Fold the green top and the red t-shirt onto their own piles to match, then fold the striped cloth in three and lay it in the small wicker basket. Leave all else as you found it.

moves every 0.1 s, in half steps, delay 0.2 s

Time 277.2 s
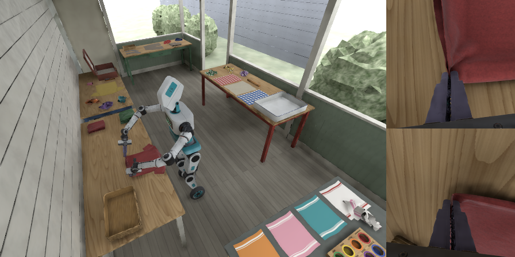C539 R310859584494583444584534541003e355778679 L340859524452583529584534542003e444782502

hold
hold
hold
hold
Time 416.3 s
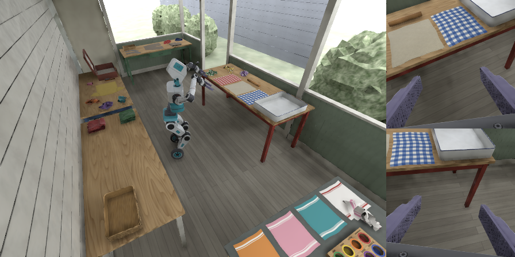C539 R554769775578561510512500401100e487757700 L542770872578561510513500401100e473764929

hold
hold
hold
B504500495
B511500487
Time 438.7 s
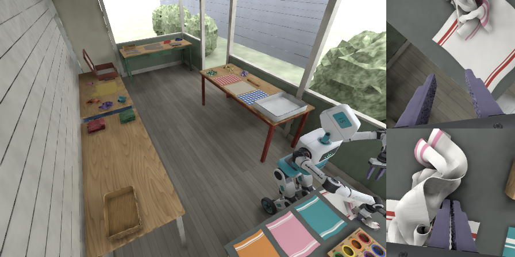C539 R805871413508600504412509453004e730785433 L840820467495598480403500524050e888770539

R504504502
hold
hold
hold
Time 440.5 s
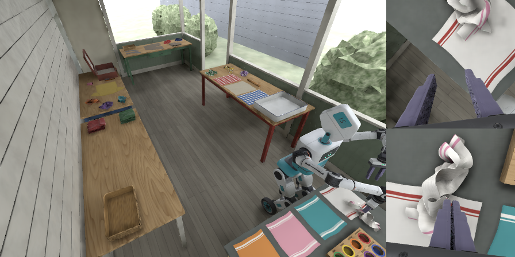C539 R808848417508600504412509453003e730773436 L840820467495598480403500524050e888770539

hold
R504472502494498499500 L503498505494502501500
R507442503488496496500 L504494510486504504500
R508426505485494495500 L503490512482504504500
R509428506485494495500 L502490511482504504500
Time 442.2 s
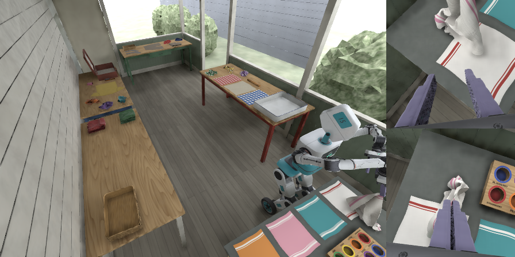C539 R813797420524592469420500440003e725748448 L843813474481580444405501532050e894784571

R504424500482494485500 L502490508490502504500
R506424501482494485500 L501490506490502504500
R504424500483494484500 L500492507489502505500
R504424500483494484500 L502492508489502505500
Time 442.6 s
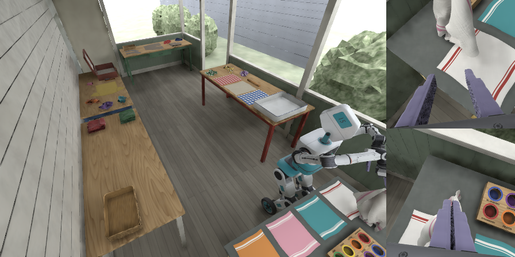C539 R814780420535584459423501436003e719743452 L843811476478575438406500534050e894787578

R504424500482494485500e477480519 L504490510490502504500
R504422500482494485500e478480521 L502490508490504504500
R504422500483494484500 L501488509489504505500
R504424500482494483500 L502490508489502505500
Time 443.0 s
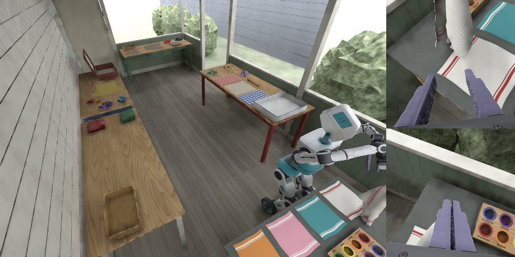C539 R815761420547572449427500432003e713738456 L844809478474568432407500536050e892791587

R503426501483496484500 L501492506490502504500
R500426500484496486500 L500494504493502504500
R502426499486496485500 L501494506495502503500
R502428499486496485500 L501494506494502501500
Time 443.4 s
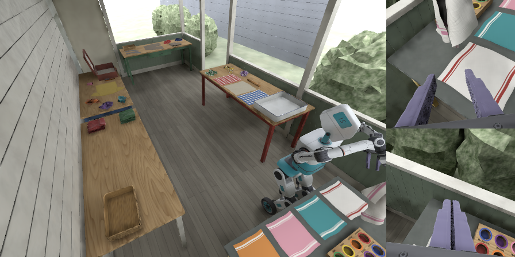C539 R816747420556561444429500430003e710736458 L844807479471563428407500537050e890793592

R500426500486496485500 L502494503492502502500
R500426500485496483500e488490515 L500494504493502504500
R500428500485496483500 L500494504493502504500
R500428500486496485500 L501494506492502502500
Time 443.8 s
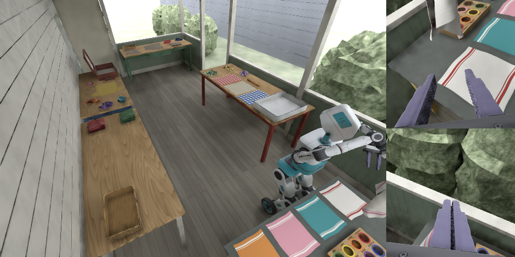C539 R816729420565546439431501427003e707734461 L844805481468558425408500539050e887796597

R500426500486496485500 L501494506494502501500
R500432500486496485500 L500494504495502503500
R500458500 L501496502497500502500
R500484500496500498500
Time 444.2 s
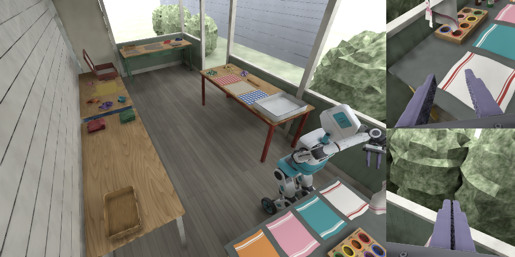C539 R816715420570534437433501426003e706733462 L845804482466554423408500540050e886797600

hold
hold
hold
hold
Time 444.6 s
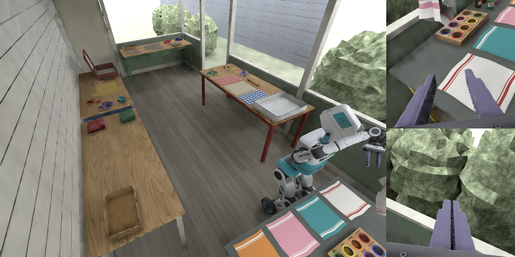C539 R816711420571531437433500425003e706733463 L845804482466553422408500540050e885798601

hold
hold
hold
hold
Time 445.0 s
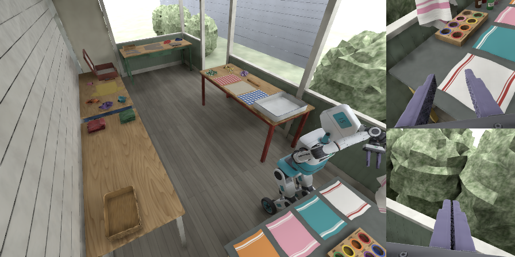C539 R816711420571531437433500425003e706733463 L845804482466553422408500540050e885798601

hold
hold
hold
hold
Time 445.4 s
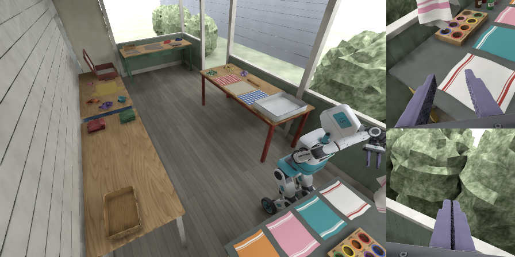C539 R816711420571531437433500425003e706733463 L845804482466553422408500540050e885798601

B497500500
B487500500
B474500500
B461500500
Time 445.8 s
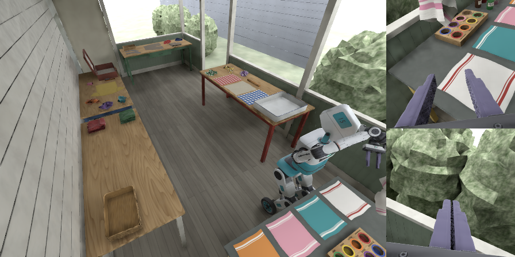C539 R815712421571531437433500425003e705733465 L844804483466553422408500540050e884798603

B450500501
B443500501
B439500501
B439500500
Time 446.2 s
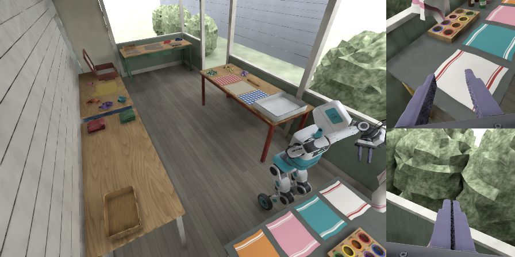C539 R808712437571531437434500425003e699733477 L836804499466553422408500540050e878798615

B442500500
B448500500
B457500501
B469500501
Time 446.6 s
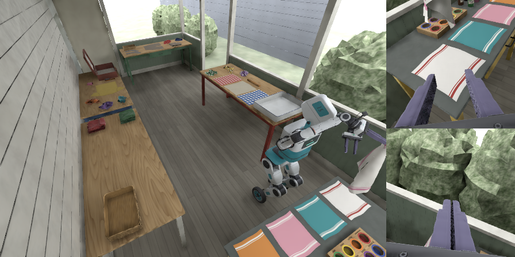C539 R796711461571531437434500425003e687733501 L825804522466553422408500540050e866798639

B482500500
hold
B501500496
B503500492
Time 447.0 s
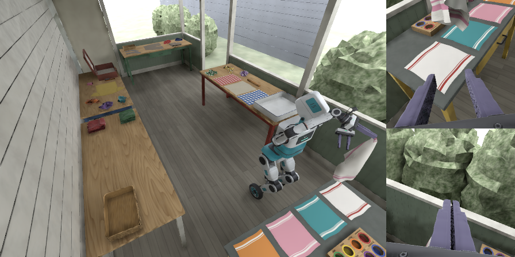C539 R791711472571531437434500425003e681733514 L819804533467553422408500540050e859798653

B503500486
B503500481
B504500476
R499500498 B505500471
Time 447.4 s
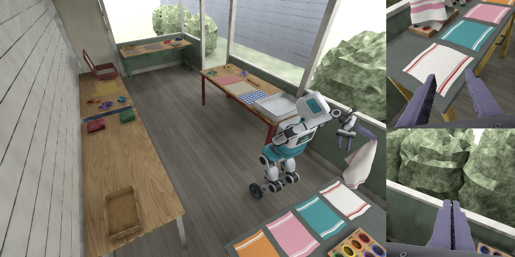C539 R788711468569531435431500427003e679733514 L818804529464553423409500542050e861798649

B505500467
B506499462
R498500501 B507499457
L499500498 B508500453
